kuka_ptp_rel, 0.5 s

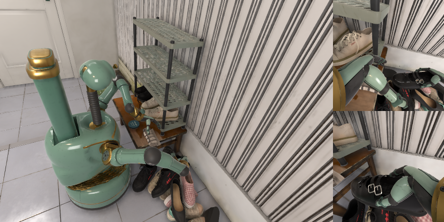R joints 139 40 -10 91 -138 44 124, 419 -238 292, -17 67 -72, 98 11 -14, 59, tips 10 3 105, 17 74 105, 3 74 105. L joints 137 16 76 125 78 58 -10, 347 -74 414, 15 -76 -64, -85 -42 30, 81, tips 13 18 99, 18 -97 99, 3 -97 101. Torso joints 15. Camera -5 -727 1150, 42 66 -62, 88 -47 9

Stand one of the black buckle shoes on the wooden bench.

R: PTP_REL {A1 5.18, A2 -14.22, A3 -3.76, A4 -3.48, A5 -0.62, A6 23.46, A7 10.61}
R: GRIP(44.1)
R: SET_thumb({thumb_x 0.9, thumb_y 0.9, thumb_z 0.1})
L: PTP_REL {A1 0.05, A2 0.02, A3 0.04, A4 -0.06, A5 0.13, A6 0.01, A7 -0.11}
